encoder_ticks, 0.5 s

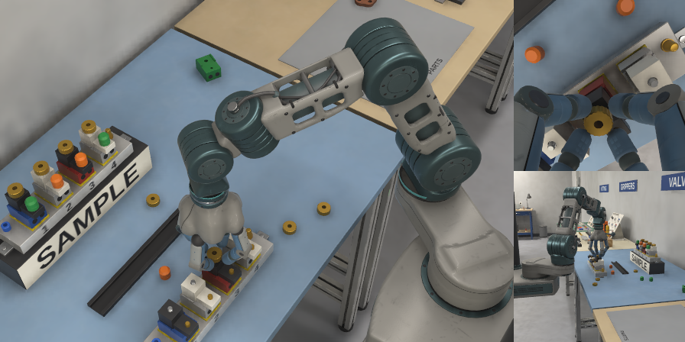R joints 35 -88 22 95 0 63 -137, 437 226 109, 0 0 -100, -99 -17 0, 29, tips 0 -23 158, 25 0 158, 0 24 158, -25 0 158. Torso joints 576. Base. Camera -19 742 1149, 37 -52 -77, -82 -57 0
2444,1050,2296,3131,2043,2767,495,29,0,-23,158,25,0,158,0,24,158,-25,0,158,576,0,0,2048

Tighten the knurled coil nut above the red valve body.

2437,1057,2292,3134,2045,2768,289,6,0,-15,155,13,0,153,0,12,153,-12,0,153,576,0,0,2048
